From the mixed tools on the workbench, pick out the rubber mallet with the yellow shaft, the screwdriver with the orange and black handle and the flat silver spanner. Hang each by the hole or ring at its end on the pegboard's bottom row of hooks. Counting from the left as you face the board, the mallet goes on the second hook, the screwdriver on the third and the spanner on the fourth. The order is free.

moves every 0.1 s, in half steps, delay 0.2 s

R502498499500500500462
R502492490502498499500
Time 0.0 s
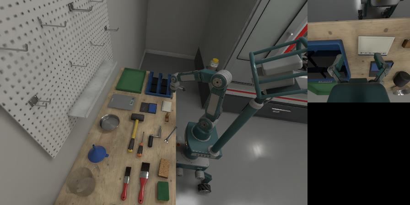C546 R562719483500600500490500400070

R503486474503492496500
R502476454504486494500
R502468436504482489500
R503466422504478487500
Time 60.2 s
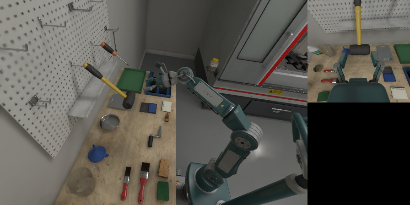C546 R502618390411544510511500599056

hold
hold
hold
hold
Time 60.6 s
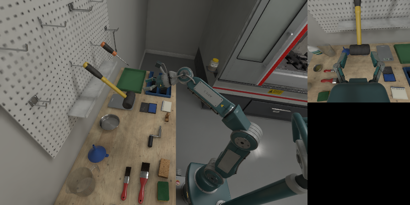C546 R502618390411544510511500599056

hold
hold
hold
hold
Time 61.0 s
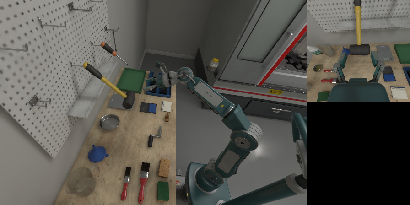C546 R502618390411544510511500599056

done
